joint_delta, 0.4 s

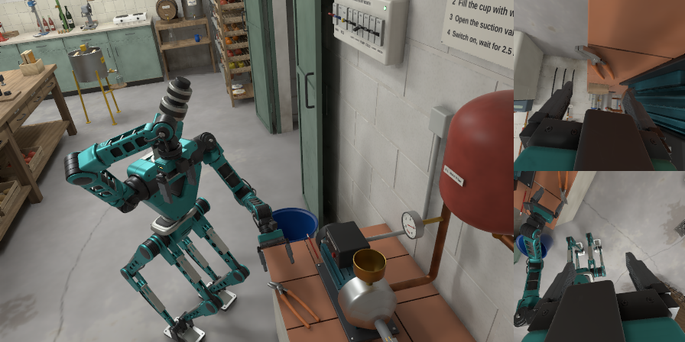R joints -20 147 52 81 142 -108 37, 381 -226 1116, 0 0 -100, 0 -100 0, 94. L joints 30 8 -35 93 -154 59 -7, 568 -13 695, 62 -51 -60, 68 73 7, 94. Torso joints 10. Camera 1154 -835 1744, -52 67 -53, 82 56 -10

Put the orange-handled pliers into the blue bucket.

R500500500499500500500500 L559396497356396480602500
